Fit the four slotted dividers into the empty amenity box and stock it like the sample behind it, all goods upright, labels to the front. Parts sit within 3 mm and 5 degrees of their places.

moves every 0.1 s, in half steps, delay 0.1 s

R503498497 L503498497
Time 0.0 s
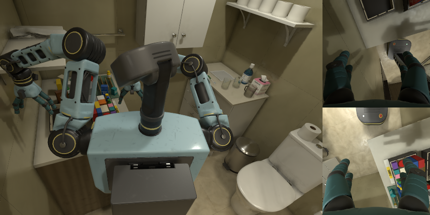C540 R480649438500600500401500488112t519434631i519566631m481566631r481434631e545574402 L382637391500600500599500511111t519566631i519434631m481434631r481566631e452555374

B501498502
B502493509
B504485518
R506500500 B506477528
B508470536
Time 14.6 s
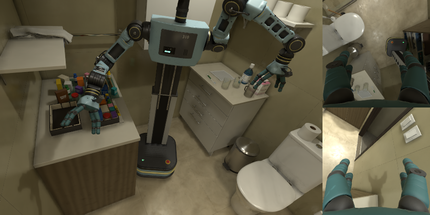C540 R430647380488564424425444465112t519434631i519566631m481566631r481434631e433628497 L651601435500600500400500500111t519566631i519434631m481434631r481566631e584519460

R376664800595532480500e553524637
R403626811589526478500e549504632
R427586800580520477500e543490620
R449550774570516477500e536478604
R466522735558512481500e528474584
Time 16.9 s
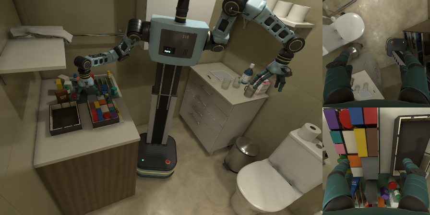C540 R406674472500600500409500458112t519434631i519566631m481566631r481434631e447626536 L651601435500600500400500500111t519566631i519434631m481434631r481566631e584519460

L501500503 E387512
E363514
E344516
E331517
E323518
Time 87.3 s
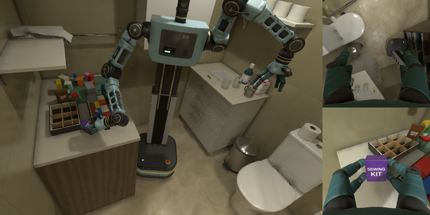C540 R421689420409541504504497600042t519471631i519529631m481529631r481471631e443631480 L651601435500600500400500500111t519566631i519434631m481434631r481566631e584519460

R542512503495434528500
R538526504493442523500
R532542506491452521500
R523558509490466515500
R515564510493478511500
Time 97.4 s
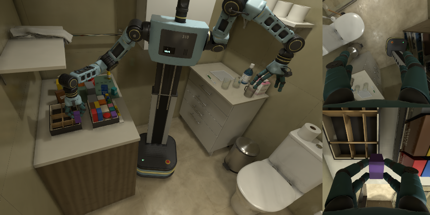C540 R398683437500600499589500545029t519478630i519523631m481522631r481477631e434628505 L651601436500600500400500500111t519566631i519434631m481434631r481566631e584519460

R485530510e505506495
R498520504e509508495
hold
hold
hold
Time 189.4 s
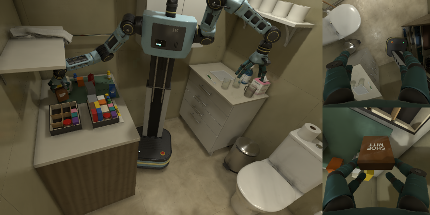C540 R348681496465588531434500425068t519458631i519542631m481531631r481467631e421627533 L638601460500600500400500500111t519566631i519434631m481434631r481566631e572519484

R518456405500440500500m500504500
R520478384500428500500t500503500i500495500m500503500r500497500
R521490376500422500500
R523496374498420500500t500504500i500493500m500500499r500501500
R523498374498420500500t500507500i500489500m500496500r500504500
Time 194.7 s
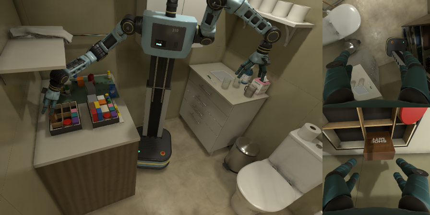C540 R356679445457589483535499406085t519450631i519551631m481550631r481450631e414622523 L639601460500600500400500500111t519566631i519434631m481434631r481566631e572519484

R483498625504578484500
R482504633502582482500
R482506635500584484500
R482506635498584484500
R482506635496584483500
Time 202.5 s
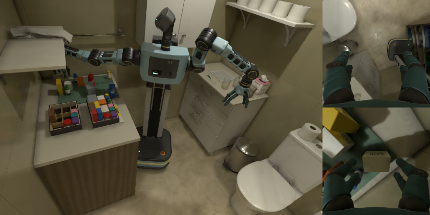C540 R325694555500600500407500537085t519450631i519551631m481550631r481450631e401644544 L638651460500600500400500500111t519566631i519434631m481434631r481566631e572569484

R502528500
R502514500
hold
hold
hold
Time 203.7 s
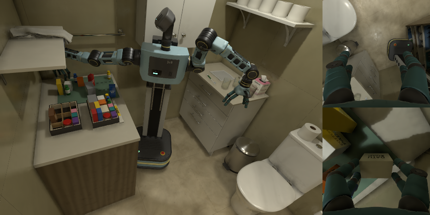C540 R325699555500600500407500537072t519457631i519545631m481544631r481456631e401644543 L638651460500600500400500500111t519566631i519434631m481434631r481566631e572569484

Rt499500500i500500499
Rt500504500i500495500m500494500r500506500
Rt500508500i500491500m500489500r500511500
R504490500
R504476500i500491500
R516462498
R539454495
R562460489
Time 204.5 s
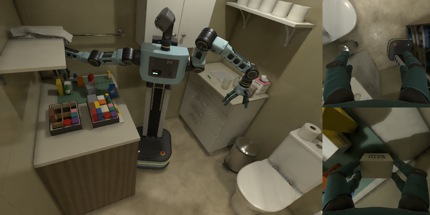C540 R326695555500600500407500537069t519459631i519544631m481543631r481458631e403648546 L638651460500600500400500500111t519566631i519434631m481434631r481566631e572569484

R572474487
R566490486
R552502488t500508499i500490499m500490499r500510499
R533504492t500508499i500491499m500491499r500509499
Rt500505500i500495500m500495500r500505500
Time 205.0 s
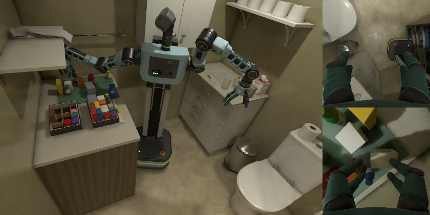C540 R339691552499600500407499537049t519467631i519533631m481531631r481469631e412661550 L639651460500600500400500500111t519566631i519434631m481434631r481566631e571569484

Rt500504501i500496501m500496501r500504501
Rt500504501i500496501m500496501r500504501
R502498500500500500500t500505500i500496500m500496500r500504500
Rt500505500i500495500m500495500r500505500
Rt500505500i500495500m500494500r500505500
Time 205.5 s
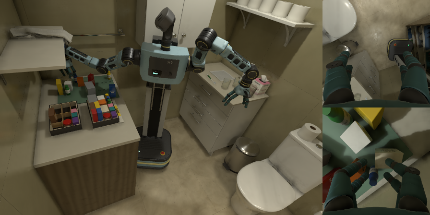C540 R340691552500600500407500537035t519475631i519526631m481524631r481476631e412662550 L638651460500600500400500500111t519566631i519434631m481434631r481566631e572569484

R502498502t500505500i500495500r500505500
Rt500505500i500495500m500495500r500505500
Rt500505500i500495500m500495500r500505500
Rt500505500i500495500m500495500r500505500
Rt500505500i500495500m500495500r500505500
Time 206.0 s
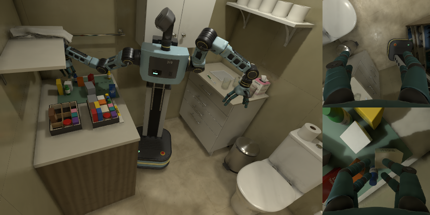C540 R340691552500600500407500537021t519482631i519519631m481517631r481483631e412662550 L638651460500600500400500500111t519566631i519434631m481434631r481566631e572569484

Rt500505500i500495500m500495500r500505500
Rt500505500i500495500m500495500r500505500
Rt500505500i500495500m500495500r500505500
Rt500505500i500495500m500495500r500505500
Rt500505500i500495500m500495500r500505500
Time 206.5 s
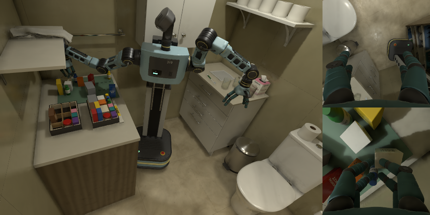C540 R340691552500600500407500537006t519490631i519512631m481510631r481490631e412662550 L638651460500600500400500500111t519566631i519434631m481434631r481566631e572569484

R500498502t500491500i500507500m500509500r500491500
R490498503t500477500i500520500m500523500r500477500
R477496503500502500500t500467500i500532500m500534500r500466500
R467494504t500467500i500534500m500535500r500465500
R465494506t500478499m500524499
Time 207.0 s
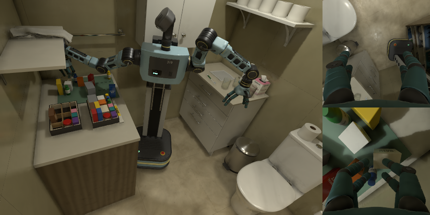C540 R337691552500600500407500538048t519467632i519531632m481531632r481469632e409658549 L638651460500600500400500500111t519566631i519434631m481434631r481566631e572569484

R471494507500502502500i500514499r500486499
R479494506
R488496503
hold
Rm500501500
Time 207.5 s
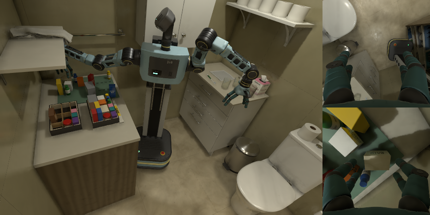C540 R332690553500600500408500539083t519450631i519550631m481549631r481450631e406653547 L638651460500600500400500500111t519566631i519434631m481434631r481566631e572569484

hold
hold
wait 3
R502510502
R502522504
R502534504
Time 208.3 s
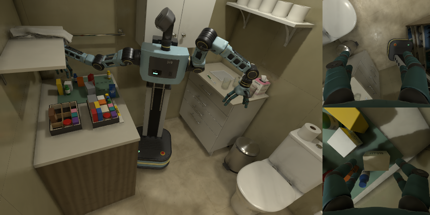C540 R332692553500600500408500539084t519450631i519550631m481550631r481450631e406654547 L638651460500600500400500500111t519566631i519434631m481434631r481566631e572569484

R502538502
R502536502500500500500
R502528500
hold
R502504500500500500500
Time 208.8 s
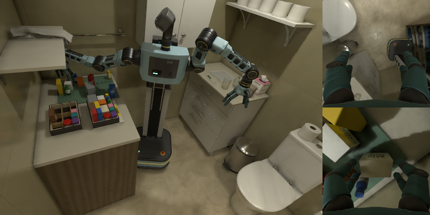C540 R331699553500600500408500539084t519450631i519550631m481550631r481450631e407656547 L638651460500600500400500500111t519566631i519434631m481434631r481566631e572569484

hold
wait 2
Rt500506500i500495500m500495500r500505500
hold
Rt500506500i500495500
Rt500506500i500495500m500495500r500505500
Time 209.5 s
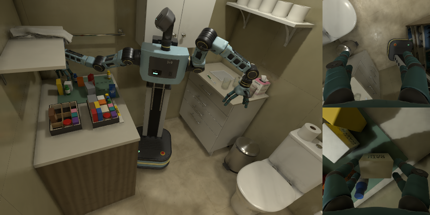C540 R331699553500600500408500539074t519456631i519546631m481546631r481454631e407656546 L638651460500600500400500500111t519566631i519434631m481434631r481566631e572569484

Rt500505500i500495500m500495500r500505500
Rt500501500i500495500m500495500r500505500
Rt500499500i500499500m500501500r500505500
Rt500503500i500496500m500496500r500503500
Rt500508500i500491500m500491500r500508500
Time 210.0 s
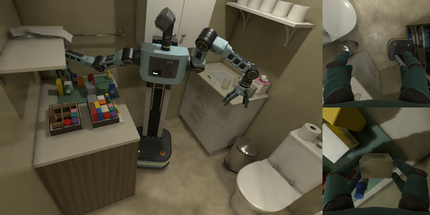C540 R331699553500600500408500539071t519457631i519544631m481544631r481457631e407656546 L638651460500600500400500500111t519566631i519434631m481434631r481566631e572569484

Rt500511499i500486499m500485499r500513499
hold
Ri500486499
Rt500509500
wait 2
R504482502
R506466501
R518454498
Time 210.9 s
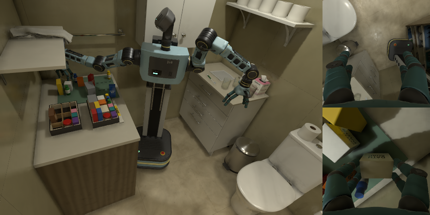C540 R332698553500600500408500539068t519459631i519543631m481543631r481458631e407656547 L638651460500600500400500500111t519566631i519434631m481434631r481566631e572569484

R533456494
R541470493
R541486493
R529496495
hold
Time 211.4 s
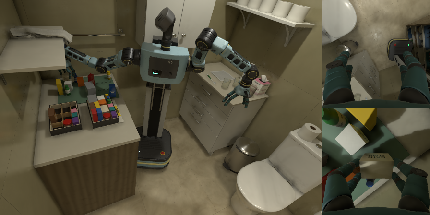C540 R339692552500600500408500539068t519459631i519543631m481543631r481458631e411661549 L639651460500600500400500500111t519566631i519434631m481434631r481566631e572569484

hold
hold
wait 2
R502498502 L502498502
Re500494502 L502494502e498494500
L502488502e498488500
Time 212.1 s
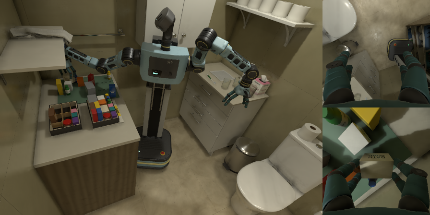C540 R339692552500600500408500539068t519459631i519543631m481543631r481458631e411661549 L638651460500600500400500500111t519566631i519434631m481434631r481566631e572569484

R502500500e504488500 L504484500e500482500
Re504486498 L504480500e500478500
Re506482499 L504476500e500472500
Re506476497 L502470502e498468500
Re506474497 L502464502e498462500
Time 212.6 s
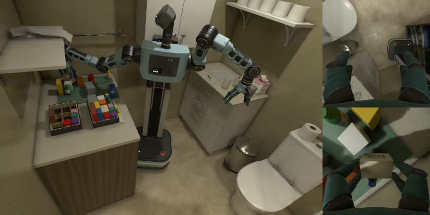C540 R339692552500600500408500539068t519459631i519543631m481543631r481458631e412657549 L638646460500600500400500500111t519566631i519434631m481434631r481566631e572564484

Re506470497 L502460502e498460500
Re508468497 L502456500e500456500
Re508464497 L502454500e500452500
Re507462495 L504452500e500450500
Re507460495 L504450502e500448500
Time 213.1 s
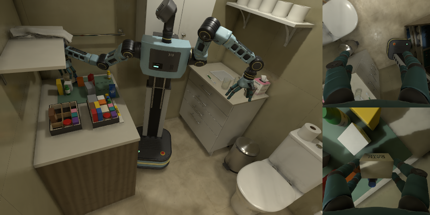C540 R339692552500600500408500539068t519459631i519543631m481543631r481458631e414652548 L638637460500600500400500500111t519566631i519434631m481434631r481566631e571556484

Re507458495 L504446502e498448500
Re505456495 L502444502e498446502
Re505456495 L502444500e498446502
Re503456492 L502444500e498448502
Re501456492 L502446502e498448502
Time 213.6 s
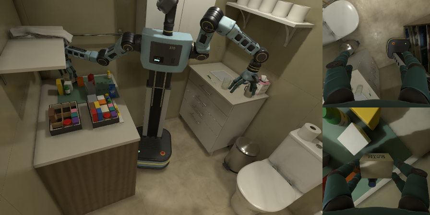C540 R339692552500600500408500539068t519459631i519543631m481543631r481458631e415643547 L638625460500600500400500500111t519566631i519434631m481434631r481566631e571545484

Re501454492 L504446502e498448502
Re499452492 L504446502e498448500
Re497450492 L504448500e498448500
Re495448491 L502452500e498448500
Re495446489 L502454502e500448500
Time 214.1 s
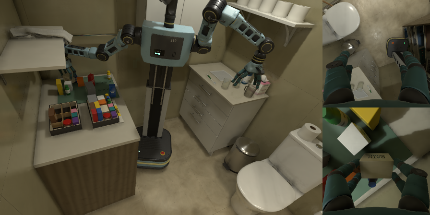C540 R339692552500600500408500539068t519459631i519543631m481543631r481458631e415633545 L638613460500600500400500500111t519566631i519434631m481434631r481566631e571534484

Re491444489 L502458502e500448498
Re491446489 L504460502e500452498
Re491452491 L504466500e500460498
R502494502e491462491 L504470500e500468500
Re493468493 L504474502e498474500
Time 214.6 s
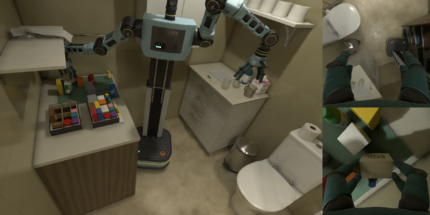C540 R339692552500600500408500539068t519459631i519543631m481543631r481458631e413619543 L638604460500600500400500500111t519566631i519434631m481434631r481566631e572522483

Re493474493 L502478502e498478502
L502484502e498484502
L502490502e498488502
L504494502
hold
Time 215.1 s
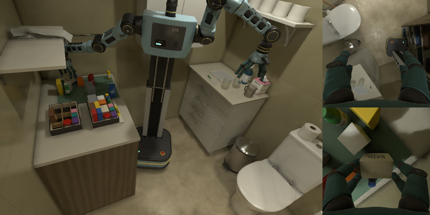C540 R339692552500600500408500539068t519459631i519543631m481543631r481458631e412615541 L638601460500600500400500500111t519566631i519434631m481434631r481566631e572519484

hold
R504494500
R504486500501500506500
R508476499503500512500
R515462496506500521500
R523450493507500529500
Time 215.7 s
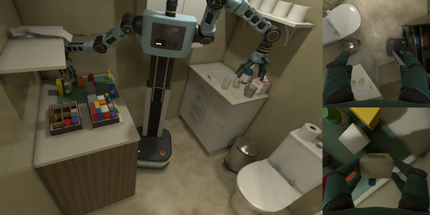C540 R339690551496600501408496539068t519459631i519543631m481543631r481458631e418621544 L638600460500600500400500500111t519566631i519434631m481434631r481566631e572518484

R530442487508500535500
R537442480505502539500
R547450457502508534500
R557464432495516526500 L502500500
R563484409488522515500
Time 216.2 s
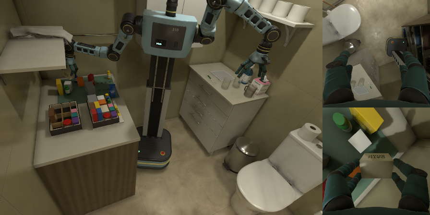C540 R346678546471595506413471540068t519459631i519543631m481543631r481458631e440634546 L638600460500600500400500500111t519566631i519434631m481434631r481566631e571518484

R567502397483526504500
R566510391482526498500
R562512389482526496500
R558512386485526494500
R552510383485526494500
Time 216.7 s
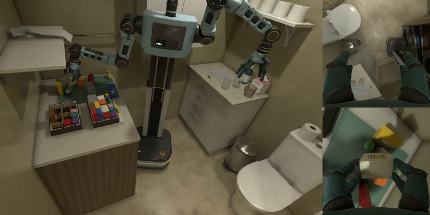C540 R359679524468595501424474559068t519459631i519543631m481543631r481458631e452641533 L638601460500600500400500500111t519566631i519434631m481434631r481566631e571518484

R546506383487526492500
R541502380489524491500
R535500379492522487500
R529498377494522485500e487494428
R525496376496522483500
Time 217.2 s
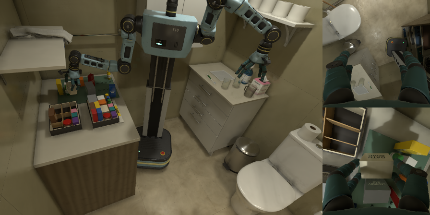C540 R369681498475597499435484574068t519459631i519543631m481543631r481458631e454641517 L639601460500600500400500500111t519566631i519434631m481434631r481566631e571518484

R523494376496520483500
R521492376496520483500
R519492375496520483500
R519492377496520483500
R518494381494518483500
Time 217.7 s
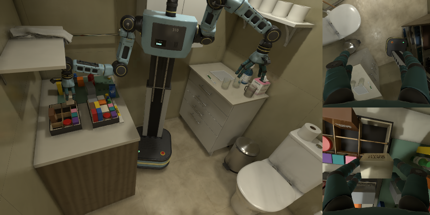C540 R373680473486599500445492583068t519459631i519543631m481543631r481458631e450638503 L638601460500600500400500500111t519566631i519434631m481434631r481566631e571518484

R515498395496516485500
R511504413498514486500
R505508442499510488500
R500510466501506492500
R499508488500502496500
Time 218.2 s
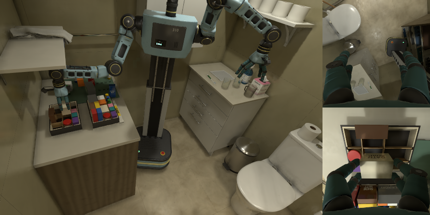C540 R376681450499600500455499589068t519459631i519543631m481543631r481458631e443629488 L638601460500600500400500500111t519566631i519434631m481434631r481566631e571518484

R500504498500500498500
hold
hold
hold
R502496502
hold
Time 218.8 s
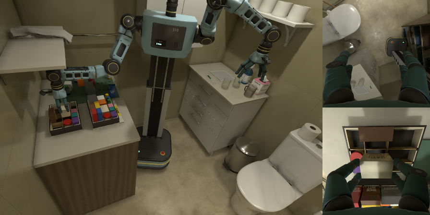C540 R376682449500600500456500590068t519459631i519543631m481543631r481458631e442628488 L638601460500600500400500500111t519566631i519434631m481434631r481566631e571518484

hold
R502500502498498500500
R500504500
R500516500
R500528500500498500500
R500530502
R502526502
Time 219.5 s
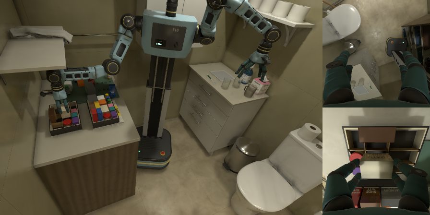C540 R376686449501600500454500589068t519459631i519543631m481543631r481458631e441628488 L638601460500600500400500500111t519566631i519434631m481434631r481566631e571518484

R502520502
R502518502
R502518504498500500500
R502522504496500500500
R502526504494500497500
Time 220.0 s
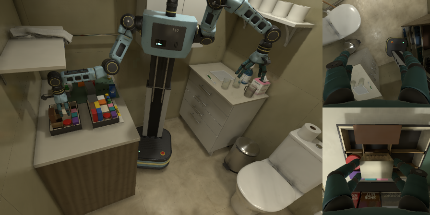C540 R376691449501600500454500589068t519459631i519543631m481543631r481458631e440628489 L638601460500600500400500500111t519566631i519434631m481434631r481566631e571518484

R501530506492500497500
R499528506492500497500
R499524506494500497500
hold
R502504502
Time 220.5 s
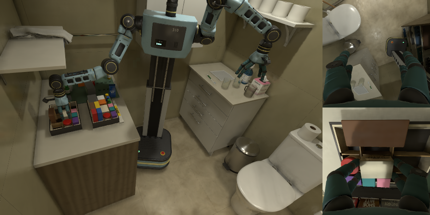C540 R375698449503600495454506589068t519459631i519543631m481543631r481458631e438628490 L638600460500600500400500500111t519566631i519434631m481434631r481566631e571518484

hold
hold
R502500502
R502500502
R502500502
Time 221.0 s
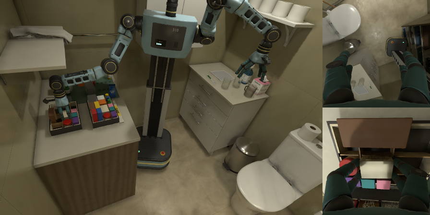C540 R375698449503600495454506589068t519459631i519543631m481543631r481458631e439628490 L638601460500600500400500500111t519566631i519434631m481434631r481566631e571518484

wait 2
Rt499500500i500505500m500506500r500499500
Rt499500500r500499500
Rt500501500i500506499r500501500
Rt501500500i500505499m500506499
Ri500503500m500504500r500501500
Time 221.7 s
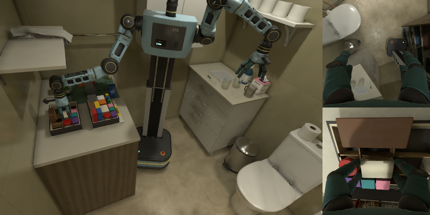C540 R375698449503600495454506589073t518459631i519548631m481548631r481458631e438628490 L638601460500600500400500500111t519566631i519434631m481434631r481566631e571518484

R502500502i500501501m500502500
Ri500499501
R502498502m500499500
hold
hold
hold
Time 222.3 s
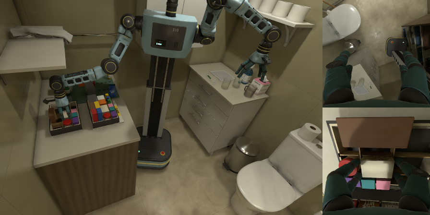C540 R376698449503600495454506589075t519458631i519549631m481550631r481458631e439628490 L638601460500600500400500500111t519566631i519434631m481434631r481566631e571518484

R500492502t499495500i500497500m500496500r500496500
R500482502t499494500r500495500
R502468502t499495500r500494500
R502456504500498500500t500499500r500498500
R494448513500486498500
R485446526502468496500
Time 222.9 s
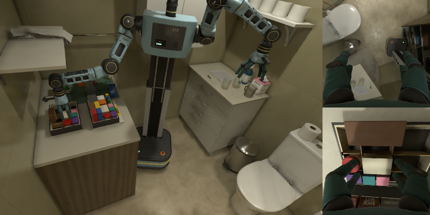C540 R375693449503600495453506588077t518453631i519547631m481547631r481453631e440629490 L638601460500600500400500500111t519566631i519434631m481434631r481566631e571518484

R472458545505446493500
R465470558509430491500
R460482564511420491500
R460486566511418493500
R460486568513416495500
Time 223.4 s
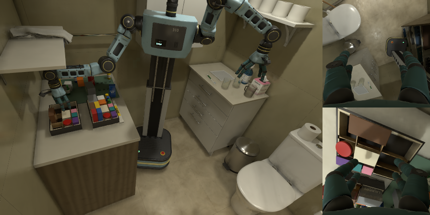C540 R369686460509600503420505560077t518454631i519547631m481547631r481453631e430627495 L638600460500600500400500500111t519566631i519434631m481434631r481566631e571518484

R462486568513416495500
R462486566512416497500
R462486566512418499500
R462486566512418501500
R462486566514416504500
